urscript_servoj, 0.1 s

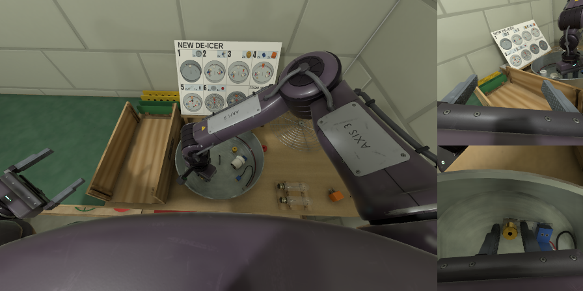R joints 92 -11 -127 89 -53 3 -138, 359 78 29, 0 0 -100, 53 85 0, 33. L joints 53 122 -125 113 59 53 -120, 284 435 268, 82 -57 -7, -56 -75 -34, 110. Torso joints 845. Base. Camera 121 6 680, 51 1 -86, 3 -100 0
servoj([1.6085, -0.1868, -2.2157, 1.5451, -0.9200, 0.0539, -2.4126]) # right
rq_move(179) # right
servoj([0.9302, 2.1331, -2.1871, 1.9639, 1.0289, 0.9242, -2.0887]) # left
rq_move(0) # left
set_torso([0.845])
set_base([0.000, 0.000, 0.0000])

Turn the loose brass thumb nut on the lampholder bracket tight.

rq_move(211) # right
set_base([0.000, 0.000, 0.0001])
